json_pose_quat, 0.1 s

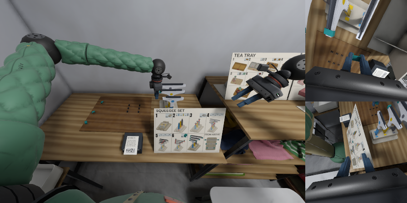R 532 -350 375, -5 61 -79, 100 9 0, 36. L 688 39 244, 0 1 -100, -97 -26 0, 22. Base. Camera 144 5 697, 73 8 -68, 11 -99 0
{"right": {"position": [0.532, -0.350, 0.375], "rotation": [0.241, -0.639, -0.696, -0.220], "gripper": 0.036}, "left": {"position": [0.688, 0.039, 0.244], "rotation": [0.003, -0.793, 0.609, 0.004], "gripper": 0.022}, "base": [0.000, 0.000, 0.000]}

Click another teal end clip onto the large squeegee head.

{"right": {"rotation": [0.240, -0.639, -0.697, -0.220]}, "left": {"position": [0.700, -0.003, 0.250], "rotation": [0.000, -0.755, 0.656, 0.002], "gripper": 0.000}}
